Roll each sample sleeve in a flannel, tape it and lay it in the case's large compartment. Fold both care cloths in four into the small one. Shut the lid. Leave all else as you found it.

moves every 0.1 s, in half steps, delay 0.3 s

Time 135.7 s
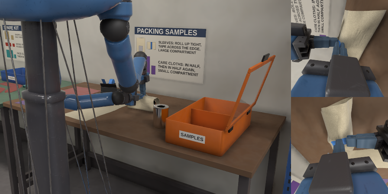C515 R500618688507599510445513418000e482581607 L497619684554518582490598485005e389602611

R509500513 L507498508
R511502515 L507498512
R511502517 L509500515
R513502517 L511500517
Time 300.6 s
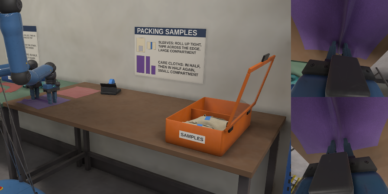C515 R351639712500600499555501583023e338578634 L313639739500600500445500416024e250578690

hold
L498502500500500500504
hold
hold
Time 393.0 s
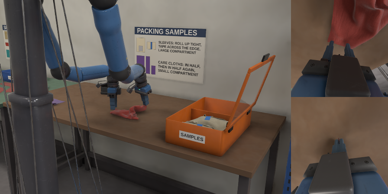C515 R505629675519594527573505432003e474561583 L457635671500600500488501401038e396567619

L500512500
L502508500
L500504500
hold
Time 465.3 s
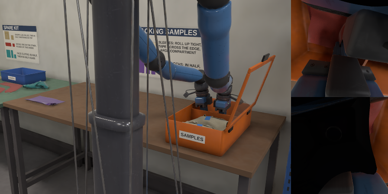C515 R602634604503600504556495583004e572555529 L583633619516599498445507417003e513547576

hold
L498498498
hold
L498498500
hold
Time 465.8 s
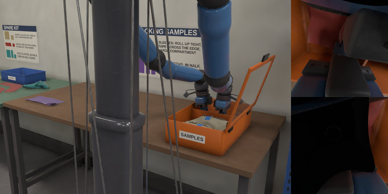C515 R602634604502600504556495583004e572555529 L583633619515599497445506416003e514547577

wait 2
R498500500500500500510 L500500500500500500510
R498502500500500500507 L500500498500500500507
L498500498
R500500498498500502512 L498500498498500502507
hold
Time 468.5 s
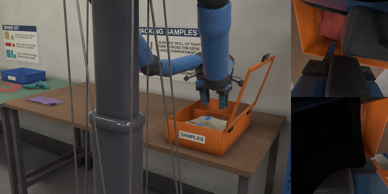C515 R602610604503600506556493583030e571557527 L582609619516599499446508416030e508552573

R485462523506500494500 L483462521508500497500
R489478515 L489478513
L496492504
R500500500
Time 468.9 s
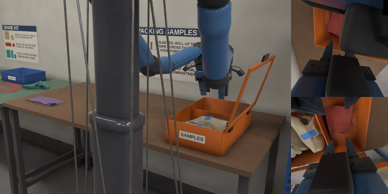C515 R601598608507599511555487582040e570556529 L582597623520598504446515417040e507553573

hold
hold
L500500500
B500502501
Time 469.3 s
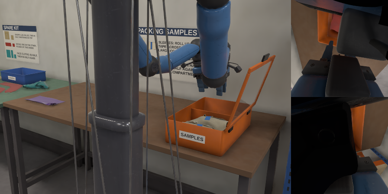C515 R599595611508599512555485582040e570555530 L580594625520598506446516417040e506553573

B501506502
B503511503
L498500502500500498500 B504517504
B505522506
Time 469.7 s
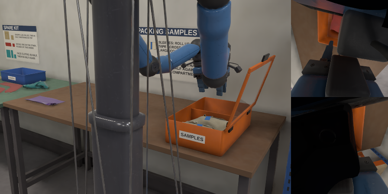C515 R599595611508599512555485582040e569555530 L580594625520598506446516417040e506553573

B506528507
R496498502 B508533509
B509538510
B509542511
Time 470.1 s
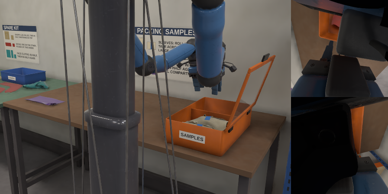C515 R593595617508599513554485583040e564555536 L574594631521598507447517417040e500554578

B510546512
B511550514
B512554515
B513558516
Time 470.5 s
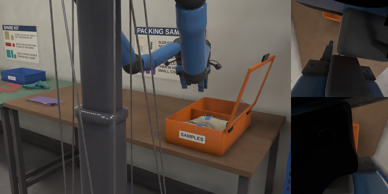C515 R577595632507599513552485584040e551555550 L557594645521598507450517415040e485554591

B513561517
B514564517
B514566518
L498498500 B515567518
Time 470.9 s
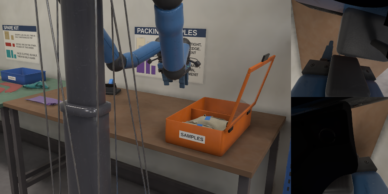C515 R554595653507599513548485587040e531555570 L533594665520598508454517413040e464554607

B515569519
B515570519
B515570519
B515570519
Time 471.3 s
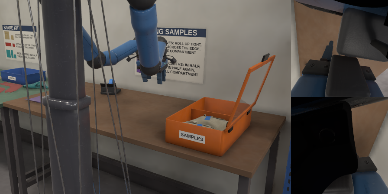C515 R523595677506599513543485589040e505555593 L502594689520598509459517410040e436554627

B515570519
B515569518
B514567518
B514565518
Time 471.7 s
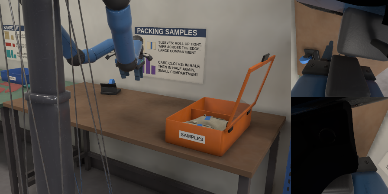C515 R489595701505599514537485592040e477555616 L467594711519598510464517408040e406553646

B514563517
B513561516
B512558516
B512554515
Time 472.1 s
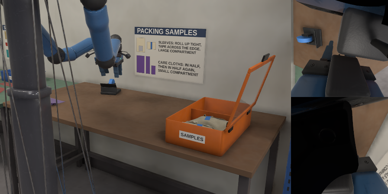C515 R455595722505599514532485594040e448555636 L433594731519598511469517406040e375554662

B512550514
B510546513
B509541511
B508537510
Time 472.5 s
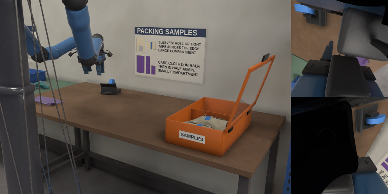C515 R425595739504599514527485595040e422555653 L402594747518598512474517405040e348554675

B508532509
B506527507
B505522505
B504516504
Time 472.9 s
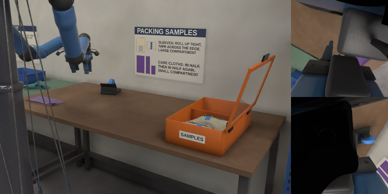C515 R403595750504599514524485596040e403555664 L380594757518598513478517404040e328554683

B503510503
B501505502
hold
hold
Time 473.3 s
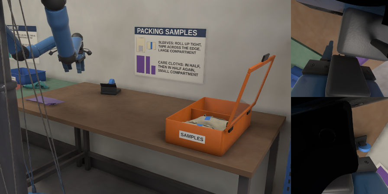C515 R391595756503599514522485596040e392555669 L367594762518598513479517404040e317554687

hold
hold
hold
R475508484496486500500 L464510470496486500500
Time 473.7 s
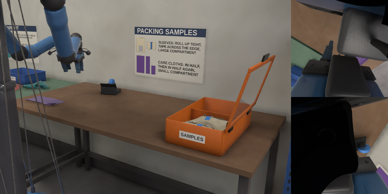C515 R389595756503599515522485596040e391555670 L366594763517598513480517404040e316554688

R452516467494474502503 L434520440494474502503
R444520462494470502500 L424522429494470502500
R444518464494470502505 L426520429492468501505
R448520467492470503500 L432524434492468501500
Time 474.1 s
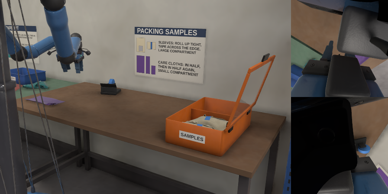C515 R387596755502599513518486597040e390556669 L363595760517598513484516403040e314556685

R452522473492468503500 L438526438492470501500
R453524477492468501500 L444526442490470503500
R455522479492470501503 L447526447492470503503
R455522479492470503500 L451524449492470501500
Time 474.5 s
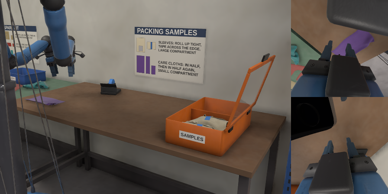C515 R375600747498600508495492600045e387558665 L347600745513598512507511401045e304565671

R457520483494470504500 L457524449492468501500
R461522487494470502500 L463524452492470501500
R462522492494470502504 L469524458492470501503
R464522496496470502500 L474524462496470502500
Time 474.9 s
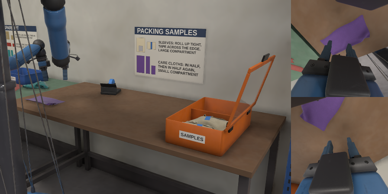C515 R365606742495600501471498596048e384559664 L335605733509599508530505405048e296570659

R468522500498468502500 L478524465498470502500
R468524500500468500500 L480524467498468500500
R468524502500470500503 L482524467500468500503
R468524504500470500500 L486526469500470500500
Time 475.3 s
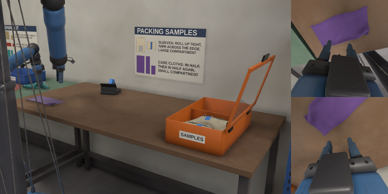C515 R356611740495600496450501586052e380557666 L328611723507600505552501415051e292571650

R470524506500468502500 L492526471500470500500
R471524508500468502500 L496526474500468500500
R475524510500472500500 L499524478500470498500
R486514507502484500500 L501514486500482498500
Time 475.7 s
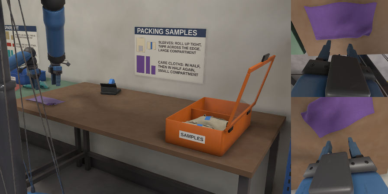C515 R349616741496600494430502572055e376555669 L324616716505600506571501430054e288572641

L500504496
hold
R500498500500500500500
hold
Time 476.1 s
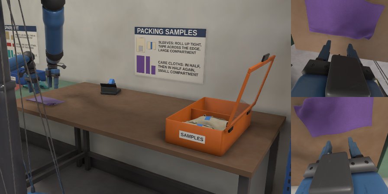C515 R344621743497600493417501556055e373551672 L324621711505600507584500446054e285572636

hold
hold
hold
R502500500
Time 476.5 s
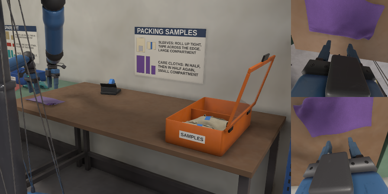C515 R344621743497600493417501556055e373551672 L324621711505600507584500446054e285572636

R504500500 L502498498
hold
L502500500
hold
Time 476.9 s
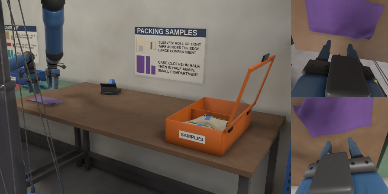C515 R344621743497600493417501556055e373551672 L324621711505600507584500445054e285572636

hold
R493524490502500498500 L505522510502500500500
R485548479504500498500 L511546521504500498500
R483554477504500498500 L513550523504500496500
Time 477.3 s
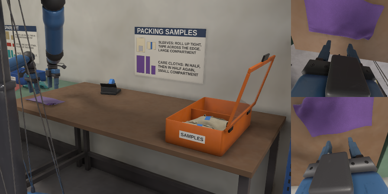C515 R345621743497600493417501556055e373551672 L324621711505600507584500445054e285572636

R487546481504500496500 L511542521504500496500
R491538485504500496500 L507536514506500496500
R495532492504500498500 L503530508506500496500
R498526496 L502526504
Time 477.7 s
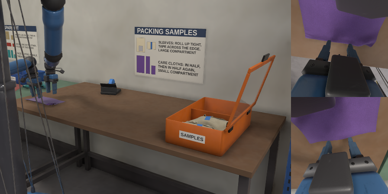C515 R342631739498600496417501556055e372553670 L326630715506599510584500445054e286572638

R500520498 L502520502
R500514500 L500514500
R500510502 L500512500
hold
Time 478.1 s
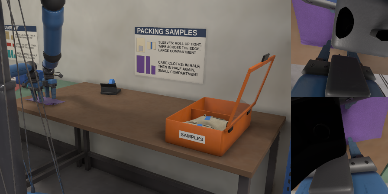C515 R341638737500600498417501556055e371553669 L327637717508599513584500445054e286572639

R500502498
hold
hold
R500504498500500500493 L500502500500500500494
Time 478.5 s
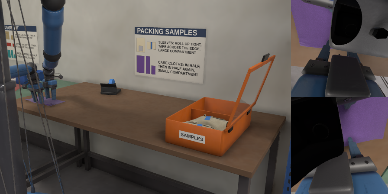C515 R341639737500600498417501556055e371552670 L327639717508599513584500445054e287572639

hold
hold
R502502498500500498504
hold
R500504498498500500500
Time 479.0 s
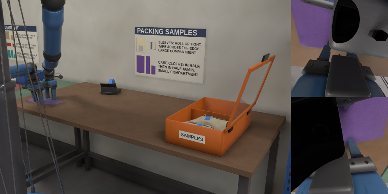C515 R341639737499600499417500556055e371552669 L327639717508599513584500445048e287572639

R500502498498500500493 L500502500500500500494
hold
hold
R500504498500500500504
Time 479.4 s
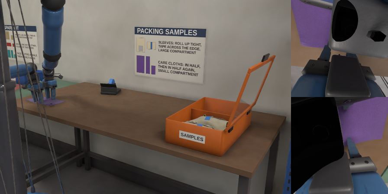C515 R341639737500600499417501556049e371552669 L327639717508599513584500445043e287572639

hold
hold
hold
R500502500498500500493 L500502500500500500493
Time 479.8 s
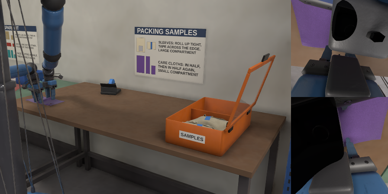C515 R341639737500600499417501556042e371553669 L327639717508599513584500445042e287572639

hold
hold
L500502500500500500504
R502502498
hold
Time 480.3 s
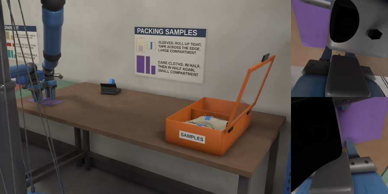C515 R341639737500600498417501556041e370552670 L327639717508599513584501445042e287572639

R502504498500500500494 L500502500500500500494
hold
hold
hold
hold
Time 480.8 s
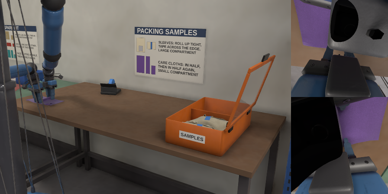C515 R341639737500600499417501556030e371552670 L327639717508599513584501445036e287572639

hold
R500502498498500500493 L500502500500500500493
hold
hold
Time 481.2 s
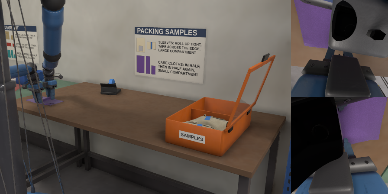C515 R341639737500600499417500556030e371553669 L327639717508599513584501445030e287572639

R502502498500500500504
hold
hold
R500504500500500500494 L500502500500500500494
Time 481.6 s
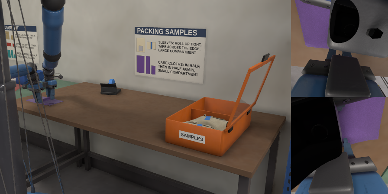C515 R341639737500600498417501556023e371552670 L327639717508599513584501445023e287572639

hold
hold
R500502498500500498504
hold
hold
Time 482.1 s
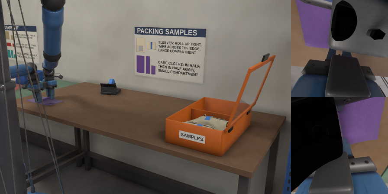C515 R341639737500600499417500556024e371553669 L327639717508599513584501445019e287572639

R502502500498500500494 L500502500498500498493
hold
R500504500500500500493 L500502500500500500500
hold
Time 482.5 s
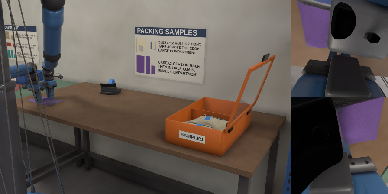C515 R341639737500600499417501556018e371553669 L327639717508599513584501445012e287572639

hold
hold
R502502498498500500495 L500502500500500500496
hold
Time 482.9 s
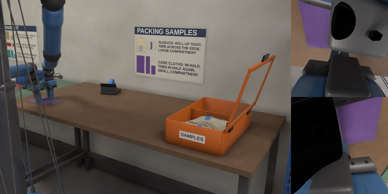C515 R340639737500600499417501556012e370552670 L327639717508599513584500445011e287572639

hold
hold
hold
L500502500500500500503
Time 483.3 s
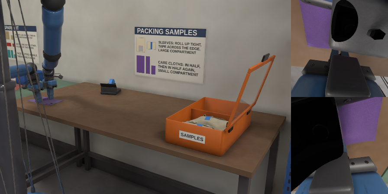C515 R341639737500600498417501556006e370552670 L327639717508599513584500445011e287572639

hold
hold
L498502500500500500497
hold
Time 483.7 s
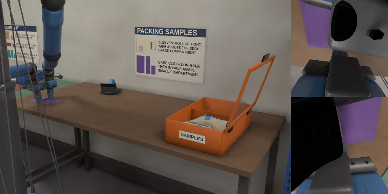C515 R341639737500600498417501556006e370552670 L327639717508599513584500445006e287572639

R500500500 L500500500
L502500500500500500509
R500500500500500500503
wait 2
R500500500500500500495 L500500500500500500495
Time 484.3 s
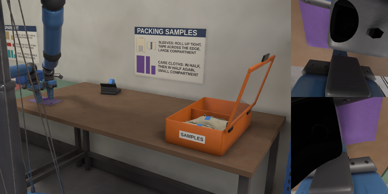C515 R341639737500600498417501556006e370552670 L327639717508599513584501445003e286572639

hold
hold
hold
hold
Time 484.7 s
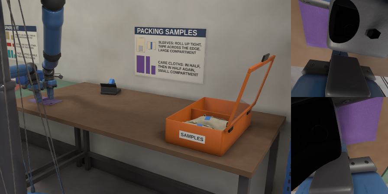C515 R341639737500600498417501556007e370552670 L327639717508599513584501445006e286572639

hold
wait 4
R500488500 L500488500
R500474500 L500474500
R500470500 L500470500
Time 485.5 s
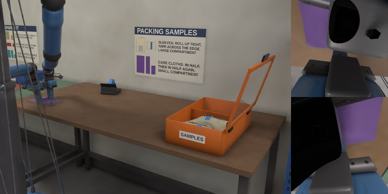C515 R341639737500600498417501556004e370552670 L327639717508599513584501445003e286572639

R500468500 L500468500
R500468500 L500468500
R500470500 L500470500
R500470500 L500468500
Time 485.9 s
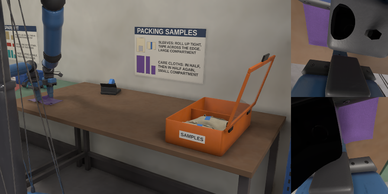C515 R341635737500600498417501556004e371554668 L327634717508599513584501445003e286572638

R500468500 L500468500
R500466500 L500468500
R500466498 L500468500
R502466498500502500500 L500466500500502500500
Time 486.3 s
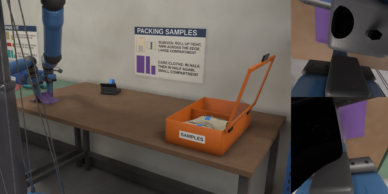C515 R341628737500600498417501556004e372555666 L327627717508599513584501445003e286572638

R502466500502502502500 L500464500500502502500
R502464502502504502500 L502464502502504502500
R504464502 L502464502502504502500
R506464502500504502500 L502464502500504502500
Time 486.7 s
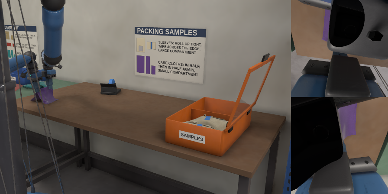C515 R341620737500600498418501557004e372556665 L327620717508599513583501445003e287572639

R506464502 L504464504500504502500
R508466503502504502500 L506466506502502502500
R510468505502506502500 L506470506502504502500
R516474505504516502500 L509472511504516504500
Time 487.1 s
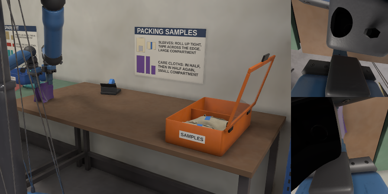C515 R341612737498600499419499559004e373557664 L328612718507599514582502443003e287572641

R522476507506526504500 L513476517506528504500
R531478510506530504500 L520478525506530504500
R541480515504532504500 L526480534506530504500
R549482519506532504500 L532480540506532504500
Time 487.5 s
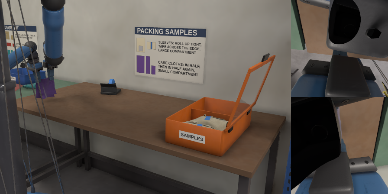C515 R344605739497600501423497564004e375557664 L329605720506599516578505438003e289572644

R555482522506532504500 L535480546506532504500
R557482524506530504500 L539480549506532504500
R557480524506530502500 L539480551506532504500
R555480523506532502500 L539480549508532504500
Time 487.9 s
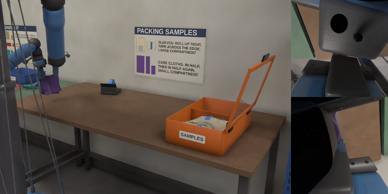C515 R352600742494600507441491580004e379559663 L334600727507598518561510421003e294571651

R551480525506532504500 L537480546508530503500
R547478525508528503500 L535480546508526503500
R543478525510524501500 L535478546510524501500
R540478527512522501500 L535478544512524501500
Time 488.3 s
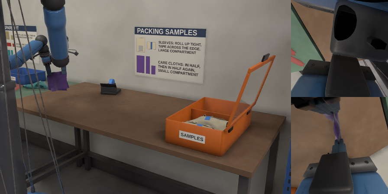C515 R365596747493599513462486591004e384559664 L343596738508597521539516409003e300568662

R542478529512522501500 L535478544510524501500
R542478529510524499500 L537476546510522501500
R542478529510524499500 L537476546512522499500
R540476529512524501500 L539476549512522499500
